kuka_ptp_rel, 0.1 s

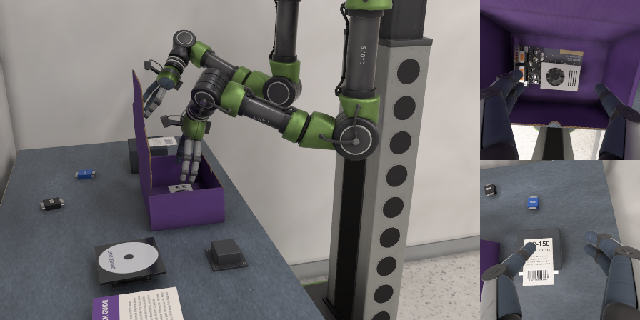R joints 36 -6 122 55 -105 61, 480 -340 164, 61 0 -79, 0 -100 0, 75, tips 0 -47 146, 12 45 147, -12 45 147. L joints -25 -8 119 30 -81 113, 431 13 99, 27 0 -96, 0 -100 0, 111, tips 0 64 145, 12 -64 147, -12 -64 147. Torso joints 610. Base. Camera 624 1244 594, -25 -90 -36, -96 27 0

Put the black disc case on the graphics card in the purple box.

R: GRIP(75.5)
L: PTP_REL {A1 3.24, A2 -1.07, A3 1.89, A4 1.07, A5 -1.66, A6 -0.85}
L: GRIP(126.1)
L: SET_thumb({thumb_x 0.0, thumb_y 1.6, thumb_z -0.4})
L: SET_index({index_x 0.0, index_y -2.1, index_z 0.2})
L: SET_middle({middle_x 0.0, middle_y -2.3, middle_z 0.2})
